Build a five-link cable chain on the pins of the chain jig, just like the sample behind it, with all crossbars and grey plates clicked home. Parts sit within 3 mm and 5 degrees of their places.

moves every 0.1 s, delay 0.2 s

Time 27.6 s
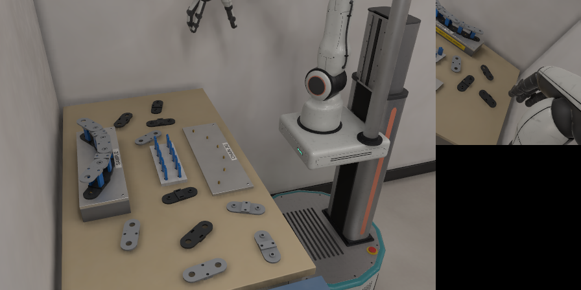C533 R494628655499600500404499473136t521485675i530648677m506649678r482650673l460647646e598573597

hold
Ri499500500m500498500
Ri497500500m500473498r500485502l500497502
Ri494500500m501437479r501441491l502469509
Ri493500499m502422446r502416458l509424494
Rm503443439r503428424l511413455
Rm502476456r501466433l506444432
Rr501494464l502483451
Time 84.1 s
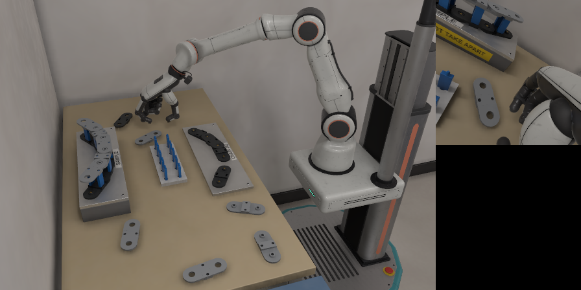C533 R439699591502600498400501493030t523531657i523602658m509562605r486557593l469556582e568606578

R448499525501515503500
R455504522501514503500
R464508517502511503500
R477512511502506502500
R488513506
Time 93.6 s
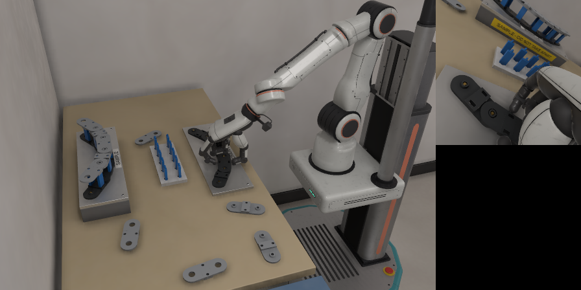C533 R502707533497600499400497500029t523531655i524600657m509563592r486560582l469558574e622600578

R501498501i499502501m500499508r500500506
R501491501t498497503r500500506l501500502
R494484505500504500500t503506497i501493497m500500504r500500504l501499505
R481479511499510499500t505513495i502487497l501499505
R467480518498518497500t504513496i502487498m500500501
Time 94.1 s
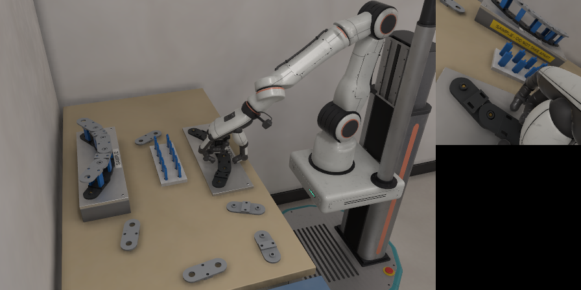C533 R502704533498600499400498501034t520528660i522605659m509562604r486557592l469556580e623600578

R456483524498526496500i501494499
R449483528499530496500t500502499i500496500
R445483530499532496500t499492502i500499500
R446484530499533496500t500495499i501495499m500500499r500500499l500500499
R449486529499532496500t500500499i500498500m499500500r499500500l500500501
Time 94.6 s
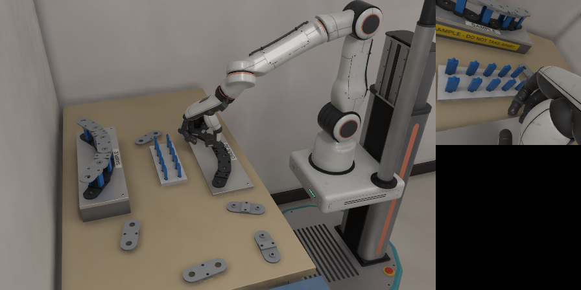C533 R481694545504600494410506543013t524542655i524591656m509562606r486557594l470555584e608598571

R456490525499529496500i500499500m499500500l500500501
R465496521499524497500t501507499i500498499m500500499r500500499l501501499
R475504515500515499500t500502500i499500500m500500501r501500500l501500500
R485510508501506500500t500502500i500498499m500500499r500500499l501500499
R493510504t500503499i500496499m500500496r500500496l500501497
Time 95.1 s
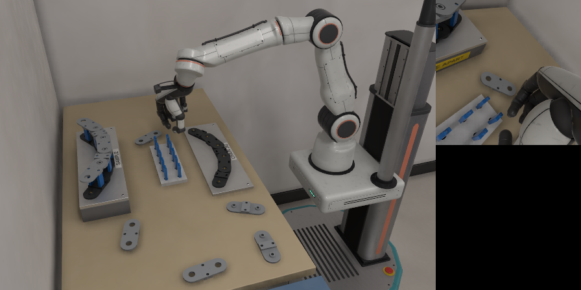C533 R458689558507599487444515582012t524542654i525589656m509562605r486557593l470556584e577603564

R498505502t501505498i501495498l501500496
Rt500501501i500502501m500500502r500500502l500500501
Rm500500503r500500503
Rm500500503r500500503
Rm500501502r500500501l500500501
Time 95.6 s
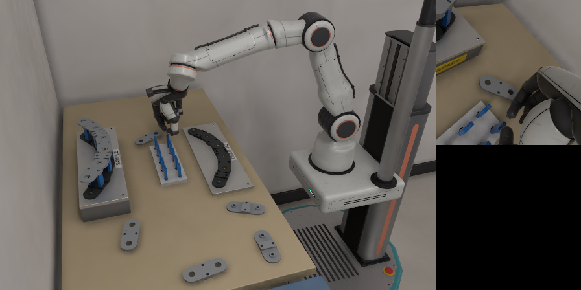C533 R454693559507599488446514583008t525545654i525587656m509561603r486557592l470556582e571605563

hold
R502498500
hold
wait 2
R501504501
R501509501500499500500
